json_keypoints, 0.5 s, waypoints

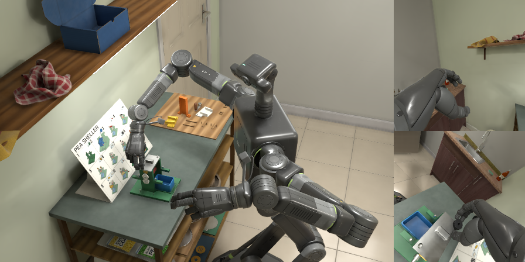R 461 -176 167, -1 -1 -100, 27 96 -1, 27, tips 15 26 124, 24 68 125, 6 68 125, -10 41 66, -21 39 59. L 334 420 508, 61 -45 -65, -80 -35 -50, 61, tips 15 -8 124, 24 -85 125, 6 -85 125, -10 -40 66, -21 -39 59. Base. Camera 406 1268 1382, -11 -80 -59, -99 16 -3
{"right": {"points": [461.8, -174.5, 287.1, 454.7, -198.5, 167.4, 467.5, -153.1, 166.8], "thumb": [15.2, 25.5, 124.2], "index": [24.2, 67.7, 125.2], "middle": [6.1, 67.8, 125.1], "ring": [-9.8, 40.6, 65.8], "little": [-21.3, 38.8, 59.4]}, "left": {"points": [260.9, 474.2, 586.4, 301.2, 405.9, 487.5, 366.0, 434.1, 528.0], "thumb": [14.8, -8.3, 124.4], "index": [23.9, -84.7, 125.4], "middle": [6.1, -84.7, 125.3], "ring": [-9.8, -40.0, 65.8], "little": [-21.5, -39.5, 59.5]}, "base": [0.0, 0.0, 0.000]}

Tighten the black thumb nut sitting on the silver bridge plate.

{"right": {"points": [461.8, -174.1, 286.6, 457.1, -192.2, 166.6, 466.9, -156.4, 166.6], "thumb": [15.3, 34.7, 122.9], "index": [23.6, 64.0, 124.7], "middle": [6.3, 64.1, 124.6], "ring": [-10.0, 40.3, 63.4], "little": [-20.9, 39.1, 58.9]}, "left": {"points": [260.7, 473.3, 586.8, 301.4, 405.2, 487.9, 366.1, 434.2, 528.2], "thumb": [14.9, -8.1, 124.3], "index": [23.8, -84.9, 125.4], "middle": [6.0, -84.9, 125.3], "ring": [-9.8, -40.0, 65.9], "little": [-21.3, -39.5, 59.5]}, "base": [-0.7, -0.4, 0.000]}
